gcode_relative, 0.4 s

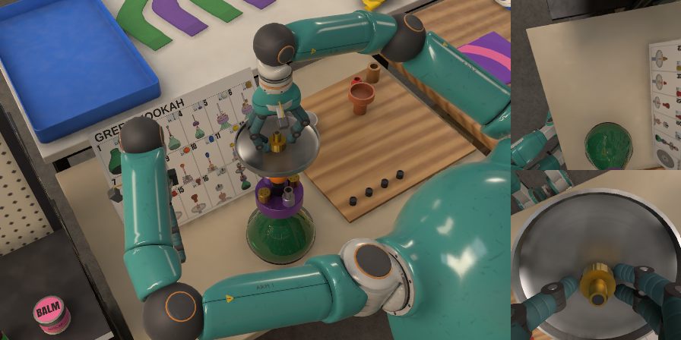R 414 145 350, 0 -1 -100, 46 89 0, 36, tips 0 -27 145, 12 26 147, -12 26 147. L 453 403 273, 0 0 -100, 93 -36 0, 126, tips 0 102 126, 12 -100 130, -12 -103 128. Base. Camera -228 661 1231, 53 -37 -76, -63 -78 -5

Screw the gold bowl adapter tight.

T1 G91 G1 X0.0 Y0.1 Z1.0 A0.5 B0.2 C0.0 S25.0
T1 M100 (thumb) 0.0 4.3 0.1
T1 M100 (index) 0.0 -6.1 0.1
T1 M100 (middle) 0.0 -5.1 0.1
